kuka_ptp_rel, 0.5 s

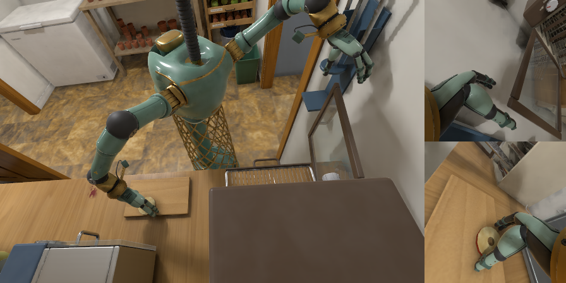R joints 144 40 -79 101 -103 71 36, 215 -471 25, 2 0 -100, 98 17 2, 80, tips 12 -7 104, 18 85 105, 3 86 105. L joints 139 37 75 80 93 71 -140, 494 159 304, 26 -2 -97, -96 7 -26, 80, tips 13 7 104, 18 -85 105, 3 -86 105. Torso joints 688. Camera 572 -373 691, -45 31 -83, 71 69 -13

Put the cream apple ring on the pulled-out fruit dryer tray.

R: PTP_REL {A1 -0.02, A2 -0.20, A3 -0.06, A4 -0.16, A5 -0.12, A6 0.16, A7 0.37}
R: GRIP(68.4)
R: SET_thumb({thumb_x 0.3, thumb_y 5.5, thumb_z -0.5})
R: SET_index({index_x 0.0, index_y -6.1, index_z 0.0})
R: SET_middle({middle_x 0.3, middle_y -5.8, middle_z -0.6})
L: PTP_REL {A1 -0.10, A2 -0.29, A3 -0.01, A4 -0.29, A5 0.01, A6 -0.02, A7 -0.01}
L: GRIP(80.1)
